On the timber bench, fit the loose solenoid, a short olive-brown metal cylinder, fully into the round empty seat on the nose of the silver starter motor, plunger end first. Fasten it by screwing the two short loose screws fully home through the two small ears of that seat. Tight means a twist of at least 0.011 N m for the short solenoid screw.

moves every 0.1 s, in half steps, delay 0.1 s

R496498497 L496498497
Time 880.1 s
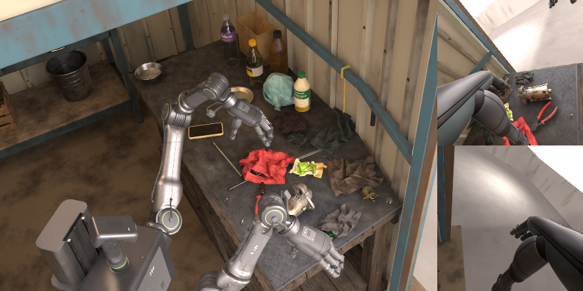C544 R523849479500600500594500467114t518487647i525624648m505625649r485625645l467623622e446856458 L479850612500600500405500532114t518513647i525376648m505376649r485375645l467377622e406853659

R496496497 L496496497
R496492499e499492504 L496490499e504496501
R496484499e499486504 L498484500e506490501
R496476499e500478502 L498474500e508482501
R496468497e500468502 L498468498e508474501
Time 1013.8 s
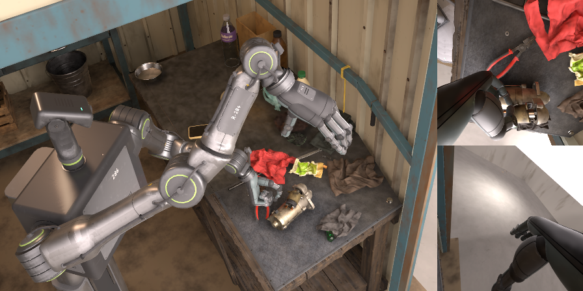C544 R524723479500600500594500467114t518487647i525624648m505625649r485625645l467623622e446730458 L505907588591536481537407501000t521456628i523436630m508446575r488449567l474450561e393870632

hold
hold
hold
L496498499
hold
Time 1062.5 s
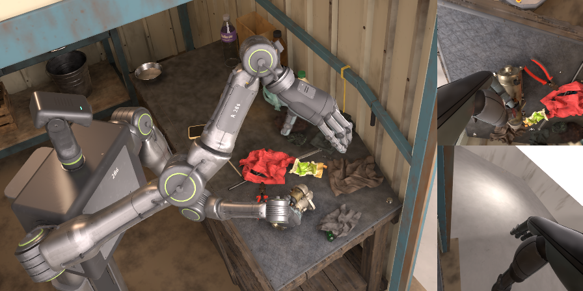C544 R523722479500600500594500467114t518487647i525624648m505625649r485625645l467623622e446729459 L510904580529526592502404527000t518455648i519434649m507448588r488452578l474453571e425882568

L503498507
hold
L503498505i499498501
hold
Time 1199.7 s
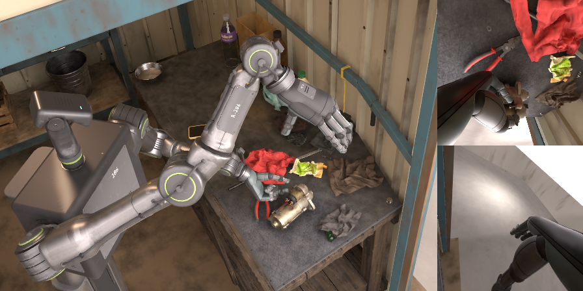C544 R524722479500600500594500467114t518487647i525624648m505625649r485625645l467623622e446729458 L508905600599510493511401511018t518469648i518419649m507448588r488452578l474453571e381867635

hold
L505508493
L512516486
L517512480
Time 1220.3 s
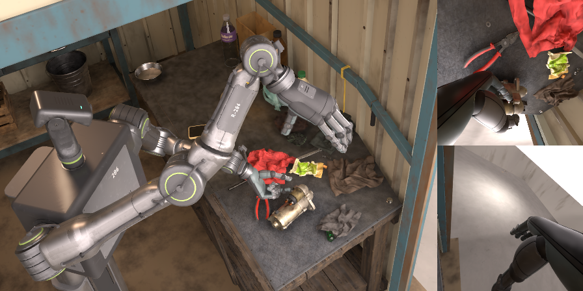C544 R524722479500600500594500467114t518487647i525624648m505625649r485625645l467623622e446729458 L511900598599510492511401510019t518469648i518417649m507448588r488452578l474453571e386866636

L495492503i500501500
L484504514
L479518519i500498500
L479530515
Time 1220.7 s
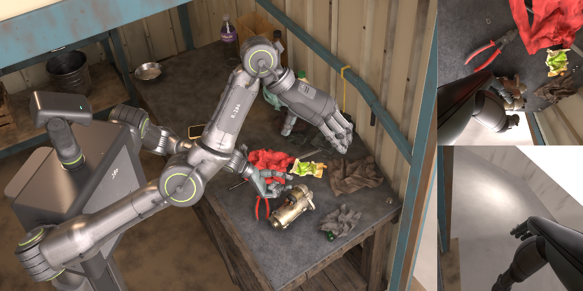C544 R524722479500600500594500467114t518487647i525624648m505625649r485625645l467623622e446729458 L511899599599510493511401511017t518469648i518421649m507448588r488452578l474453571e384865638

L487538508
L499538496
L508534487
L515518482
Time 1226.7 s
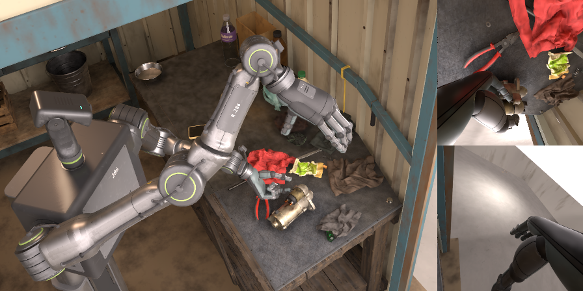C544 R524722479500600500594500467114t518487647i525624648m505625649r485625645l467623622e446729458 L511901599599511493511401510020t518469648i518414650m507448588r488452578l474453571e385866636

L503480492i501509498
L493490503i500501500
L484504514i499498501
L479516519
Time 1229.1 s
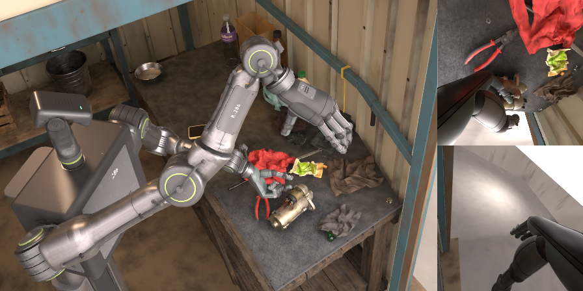C544 R524722478500600500594500467114t518487647i525624648m505625649r485625645l467623622e446729458 L511899598599510493511401511017t518469648i519421649m507448588r488452578l474453571e386865637

L481532515
L487538508
L499538496
L508532487
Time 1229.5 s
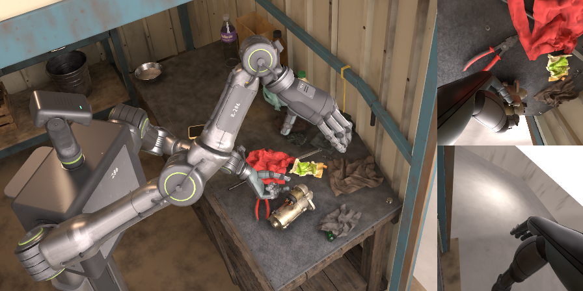C544 R523722479500600500594500467114t518487647i525624648m505625649r485625645l467623622e446729458 L509905600599510493511401511018t518469648i518419649m507448588r488452578l474453571e382866636

L515518480
L515502480
L508486489
L498478498
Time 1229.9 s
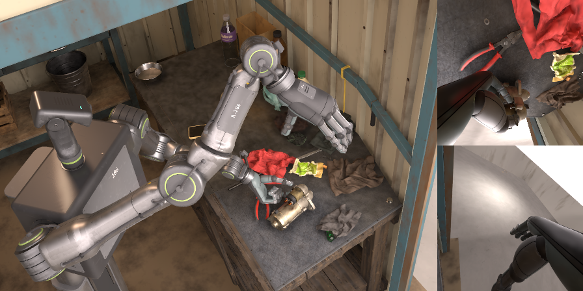C544 R524722479500600500594500467114t518487647i525624648m505625649r485625645l467623622e446729458 L512907598599510493511401511018t518469648i518419649m507448588r488452578l474453571e384869632

L491476507
L486480510
L491480509
L493478503
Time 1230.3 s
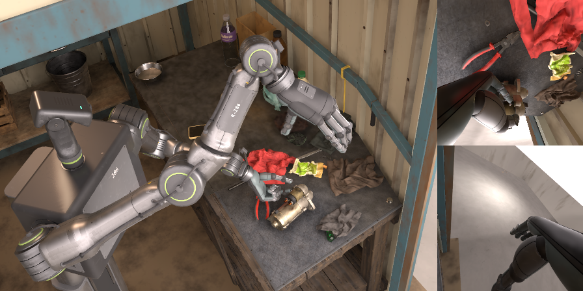C544 R523722479500600500594500467114t518487647i525624648m505625649r485625645l467623622e446729458 L510903599599510493511401511018t518469648i518418649m507448588r488452578l474453571e384867635

L501478496i500502499
L505476491
L510474487i500506499
L510476485i500509499
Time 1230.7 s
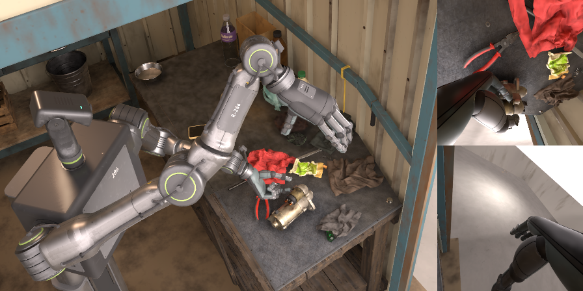C544 R524722479500600500594500467114t518487647i525624648m505625649r485625645l467623622e446729458 L511901599599511493511401510021t518469648i518414650m507448588r488452578l474453571e385866636

L503478492i500510499
L493490503i500503500
L484504514i500499500
L479518519i500497500
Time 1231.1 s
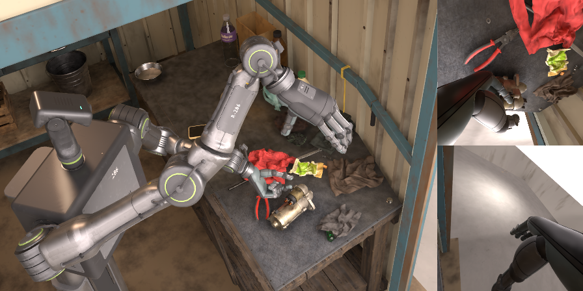C544 R524722478500600500594500467114t518487647i525624648m505625649r485625645l467623622e446729458 L511899598599510493511401511017t518469648i518422649m507448588r488452578l474453571e386865637

L481530515
L487538508
L499538496
L508534487
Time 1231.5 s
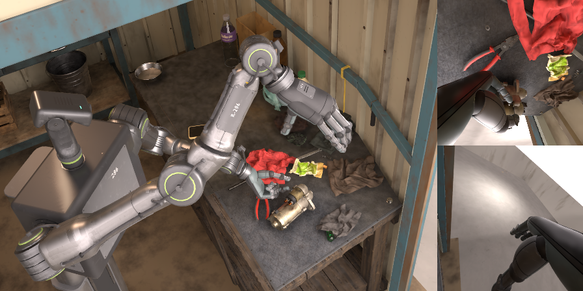C544 R523722479500600500594500467114t518487647i525624648m505625649r485625645l467623622e446729458 L509905601599510493511401511018t518469648i518420649m507448588r488452578l474453571e382866636

L515518480
L515502480
L508486489
L498478498
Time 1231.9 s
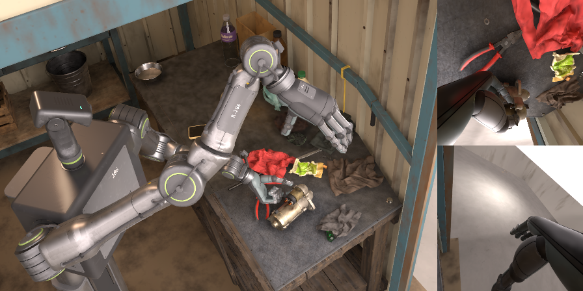C544 R524722479500600500594500467114t518487647i525624648m505625649r485625645l467623622e446729458 L512907598599510493511401511018t518469648i518420649m507448588r488452578l474453571e384869632

L491476507
L486480510
L491480509
L493478503i500502500
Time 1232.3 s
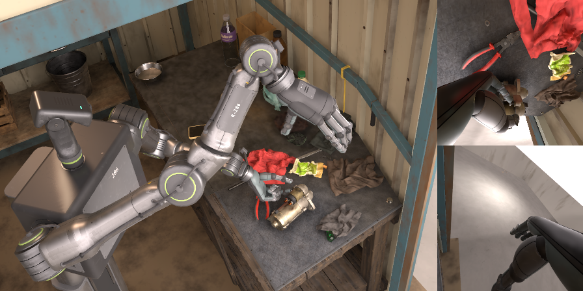C544 R523722479500600500594500467114t518487647i525624648m505625649r485625645l467623622e446729458 L510903599599510493511401511018t518469648i518419649m507448588r488452578l474453571e384867635

L501478496
L505476491
L510474487i500506499
L510476487i500508499
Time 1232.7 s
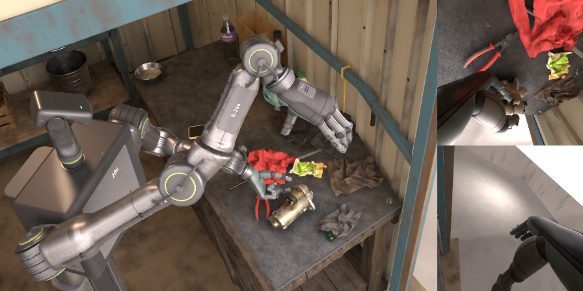C544 R524722479500600500594500467114t518487647i525624648m505625649r485625645l467623622e446729458 L511901599599511493511401510021t518469648i518413650m507448588r488452578l474453571e385866636

L505478493i500510498
L493490503i500504499
L484504514i500499500
L479518519
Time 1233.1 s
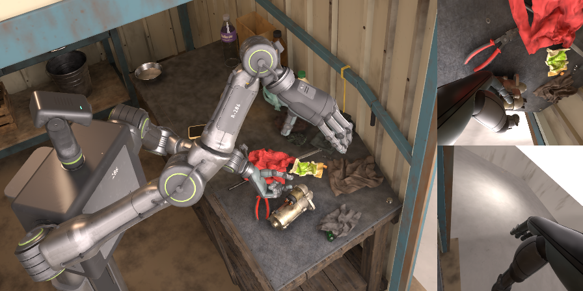C544 R524722478500600500594500467114t518487647i525624648m505625649r485625645l467623622e446729458 L511899599599510493511401511017t518469648i518422649m507448588r488452578l474453571e386865637

L481530515
L486536510
L491528503
hold
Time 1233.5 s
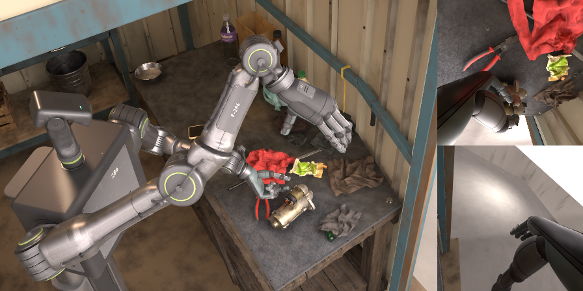C544 R523722479500600500594500467114t518487647i525624648m505625649r485625645l467623622e446729458 L509904601599510493511401511017t518469648i518420649m507448588r488452578l474453571e382866636

hold
hold
hold
L503508492
L510516485
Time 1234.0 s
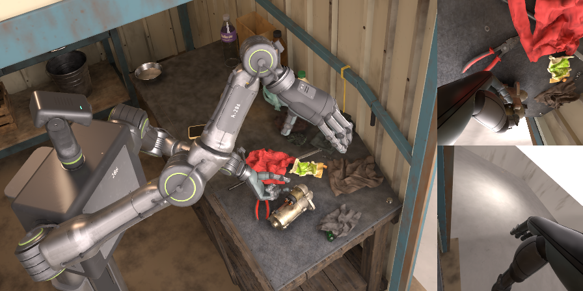C544 R524722479500600500594500467114t518487647i525624648m505625649r485625645l467623622e446729458 L509905601599510493511401511017t518469648i518420649m507448588r488452578l474453571e382866636

L517512480
L515500480
L508486487
L499478496
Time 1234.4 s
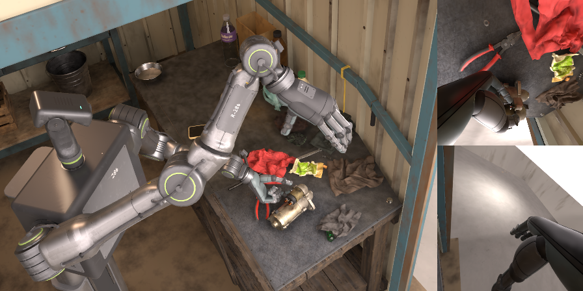C544 R524722479500600500594500467114t518487647i525624648m505625649r485625645l467623622e446729458 L511907598599510493511401511017t518469648i518420649m507448588r488452578l474453571e384869632

L491476505
L488480510
L491480509
L493478503
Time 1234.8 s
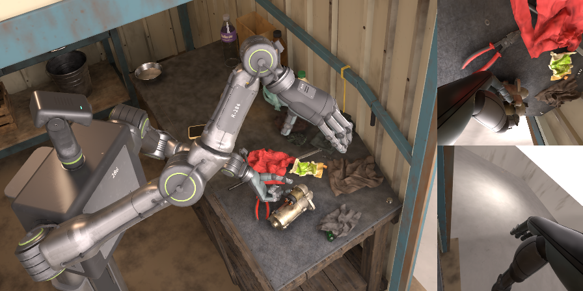C544 R523722479500600500594500467114t518487647i525624648m505625649r485625645l467623622e446729458 L511904599599510493511401511018t518469648i518418649m507448588r488452578l474453571e384867635

L500478498
L505476493
L508474487i500506499
L510476485i500509499
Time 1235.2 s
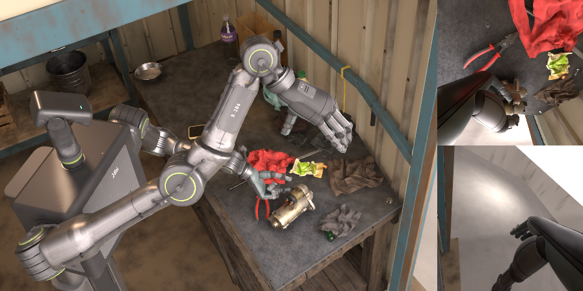C544 R524722479500600500594500467114t518487647i525624648m505625649r485625645l467623622e446729458 L511901599599511493511401510021t518469648i518413650m507448588r488452578l474453571e385866636

L505480493i500510498
L495490503i500503499
L484504514i500499500
L479516519i500497501
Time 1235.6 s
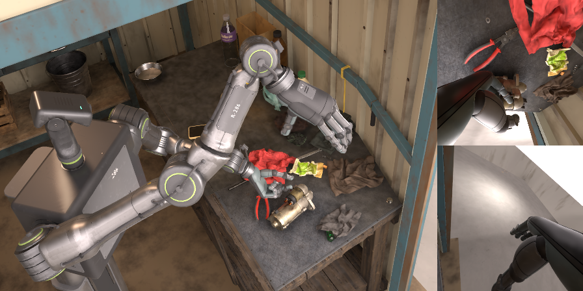C544 R524722478500600500594500467114t518487647i525624648m505625649r485625645l467623622e446729458 L512898598599510493511401511016t518469648i518422648m507448588r488452578l474453571e386865637

L479530515
L487538508
L499540496
L508534487
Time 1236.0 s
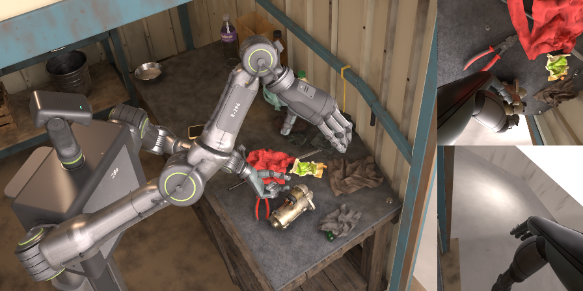C544 R523722479500600500594500467114t518487647i525624648m505625649r485625645l467623622e446729458 L509904601599510492511401511018t518469648i518420649m507448588r488452578l474453571e382866636

L515518480
L515502480
L508486489
L498478498
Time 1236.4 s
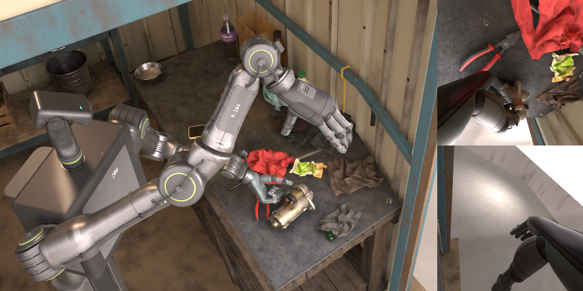C544 R524722479500600500594500467114t518487647i525624648m505625649r485625645l467623622e446729458 L512907598599510493511401511018t518469648i518420649m507448588r488452578l474453571e384869632

L491476507
L486478510
L491480509
L493478503
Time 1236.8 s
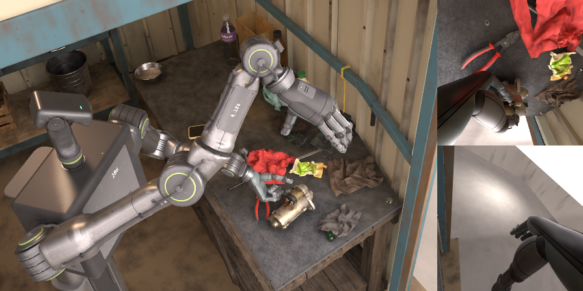C544 R523722479500600500594500467114t518487647i525624648m505625649r485625645l467623622e446729458 L511904599599510493511401511018t518469648i518418650m507448588r488452578l474453571e384867635

L501478496i499502499
L505476491
L510476487
L510476485i500508499
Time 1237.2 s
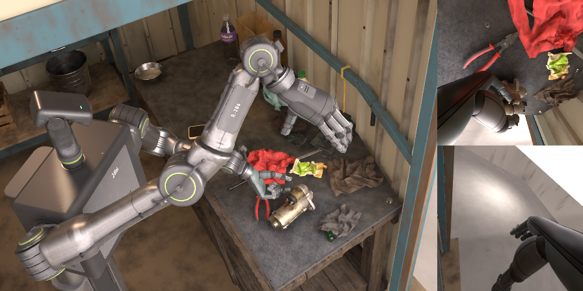C544 R524722479500600500594500467114t518487647i525624648m505625649r485625645l467623622e446729458 L511901599599511493511401510020t518469648i517415650m507448588r488452578l474453571e385866636

L503480492
L493490503i500501500
L484504514i500499500
L479518519
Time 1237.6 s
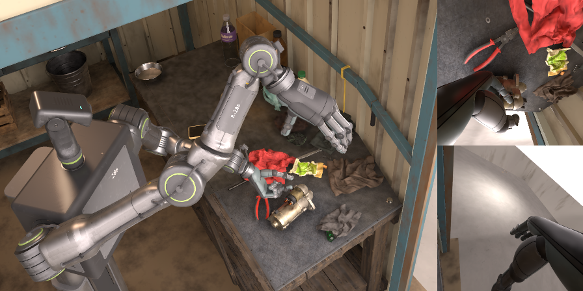C544 R524722478500600500594500467114t518487647i525624648m505625649r485625645l467623622e446729458 L512898598599510493511401511017t518469648i518421649m507448588r488452578l474453571e386865637

L481530517i500499500
L487538508
L499538496
L508532485
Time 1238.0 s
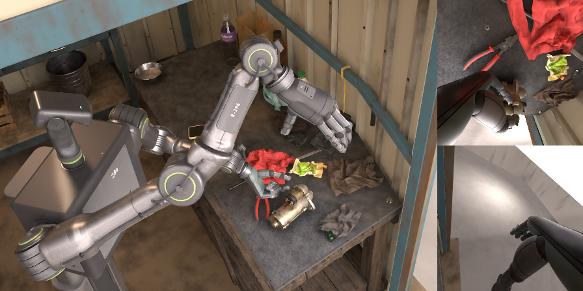C544 R523722479500600500594500467114t518487647i525624648m505625649r485625645l467623622e446729458 L509904601599510492511401511017t518469648i518420649m507448588r488452578l474453571e382866636

L515516480
L515502480
L508488489
L498478498
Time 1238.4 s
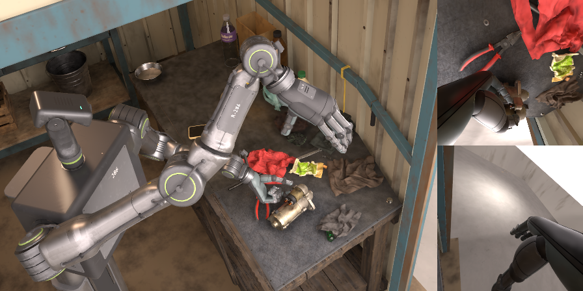C544 R524722479500600500594500467114t518487647i525624648m505625649r485625645l467623622e446729458 L512907598599510493511401511017t518469648i518420649m507448588r488452578l474453571e384869632

L491476507
L486478510
L489480508
L493480503
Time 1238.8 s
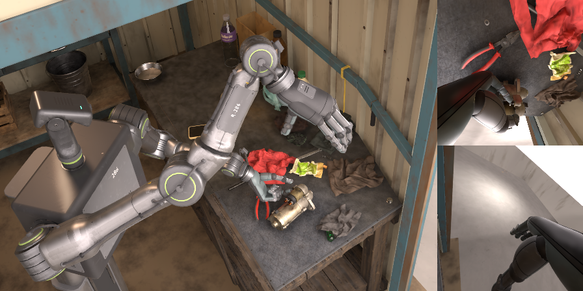C544 R523722479500600500594500467114t518487647i525624648m505625649r485625645l467623622e446729458 L511904599599510493511401511018t518469648i518418649m507448588r488452578l474453571e384867635

L501478496
L505476491i500503500
L510474487i500506499
L510476485i500508499
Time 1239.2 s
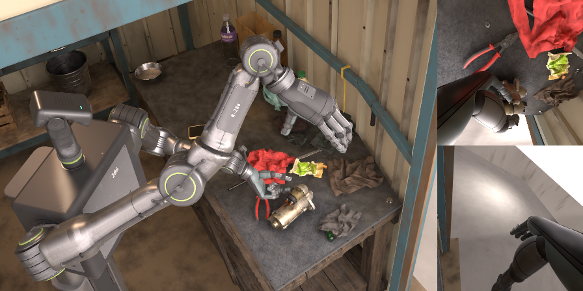C544 R524722479500600500594500467114t518487647i525624648m505625649r485625645l467623622e446729458 L511901599599511493511401510020t518469648i518414650m507448588r488452578l474453571e385866636

L505480493i500508499
L493490503i500501500
L484504514i500499500
L479518519i500498500
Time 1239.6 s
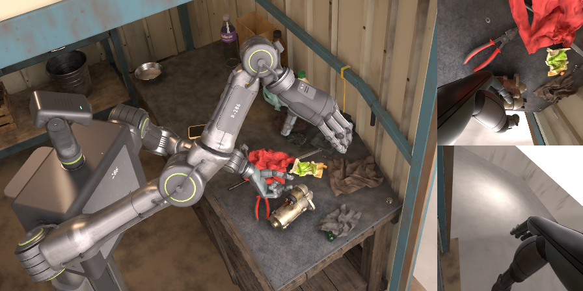C544 R524722478500600500594500467114t518487647i525624648m505625649r485625645l467623622e446729458 L512898598599510493511401511017t518469648i518421649m507448588r488452578l474453571e386865637

L481530517
L486538510
L499538496
L508534485
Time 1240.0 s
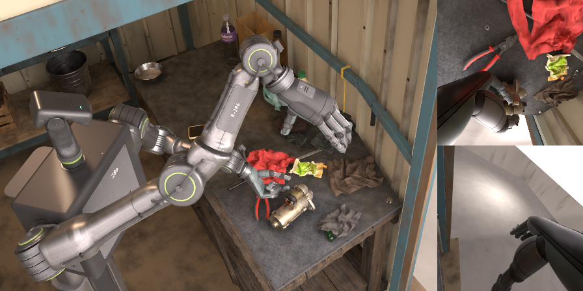C544 R523722479500600500594500467114t518487647i525624648m505625649r485625645l467623622e446729458 L509904601599510492511401511017t518469648i518420649m507448588r488452578l474453571e382866636

L515518480
L515502480
L508486489
L498478498
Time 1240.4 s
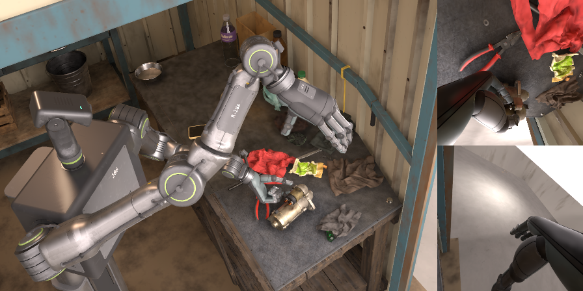C544 R524722479500600500594500467114t518487647i525624648m505625649r485625645l467623622e446729458 L512907598599510493511401511017t518469648i518420649m507448588r488452578l474453571e384869632

L491476507
L486478510
L491480507
L493480503
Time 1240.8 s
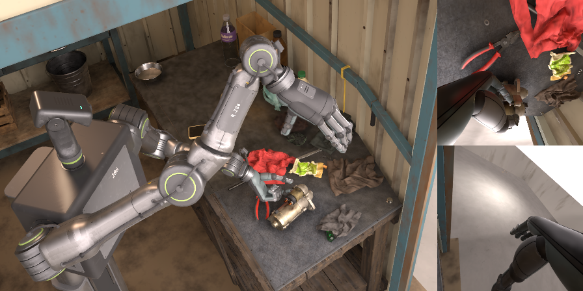C544 R523722479500600500594500467114t518487647i525624648m505625649r485625645l467623622e446729458 L511904599599510493511401511018t518469648i518418649m507448588r488452578l474453571e384867635

L501478496
L505476493
L510474487i500506499
L510476485i500509499
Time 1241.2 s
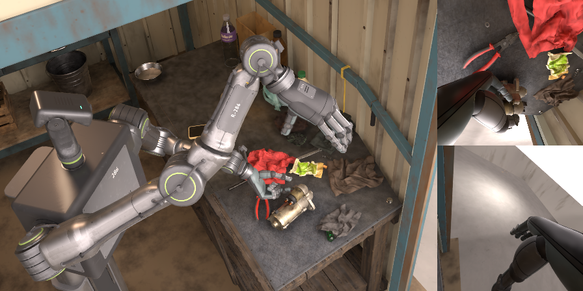C544 R524722479500600500594500467114t518487647i525624648m505625649r485625645l467623622e446729458 L511901599599511493511401510021t518469648i518413650m507448588r488452578l474453571e385866637

L503480492i500510498
L495488503i500504499
L484504514i500499500
L479516519i500497501
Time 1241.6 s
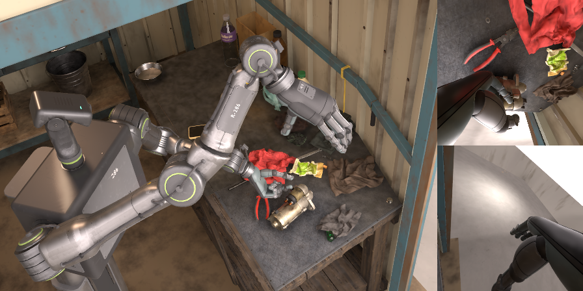C544 R524722478500600500594500467114t518487647i525624648m505625649r485625645l467623622e446729458 L512898598599510493511401511016t518469648i518422648m507448588r488452578l474453571e386865638

L481530515
L486536510
L491528503
L496516499
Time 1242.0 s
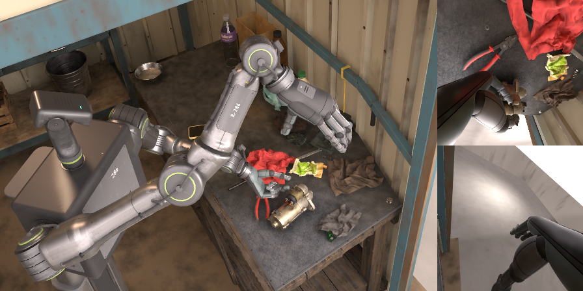C544 R523722479500600500594500467114t518487647i525624648m505625649r485625645l467623622e446729458 L509903601599510492511401511018t518469648i518419649m507448588r488452578l474453571e382866637

hold
hold
hold
L503506492
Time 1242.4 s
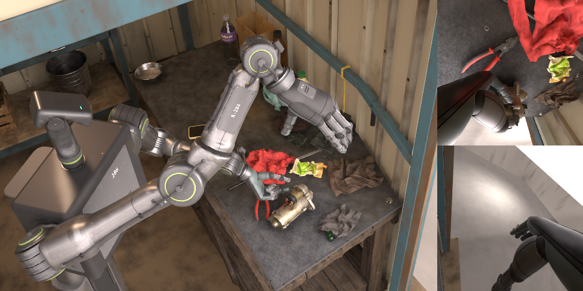C544 R524722479500600500594500467114t518487647i525624648m505625649r485625645l467623622e446729458 L509905601599510493511401511018t518469648i518419649m507448588r488452578l474453571e382866636

L510514485
L515512480
L515502480
L508488487
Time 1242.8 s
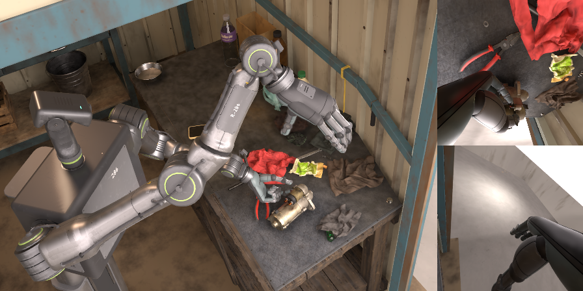C544 R524722479500600500594500467114t518487647i525624648m505625649r485625645l467623622e446729458 L511907599599510493511401511018t518469648i518419649m507448588r488452578l474453571e384869633

L500478498
L491476507
L486478510
L489480508
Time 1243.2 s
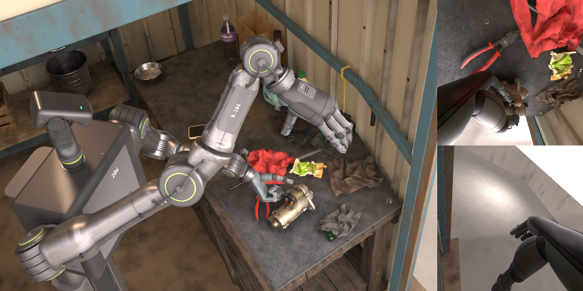C544 R524722479500600500594500467114t518487647i525624648m505625649r485625645l467623622e446729458 L511904599599510493511401511019t518469648i518418650m507448588r488452578l474453571e384867635

L493480503i500502499
L501478496i499502499
L505476491i499504499
L508474487
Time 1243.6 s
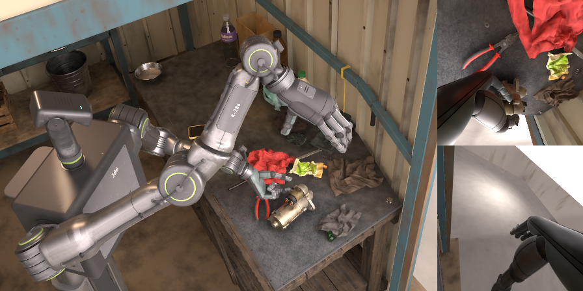C544 R524722479500600500594500467114t518487647i525624648m505625649r485625645l467623622e446729458 L511901599599510493511401510020t518469648i517415650m507448588r488452578l474453571e385866636

L510476485i500508499
L503482492
L493490503i500501500
L483504516i500498500
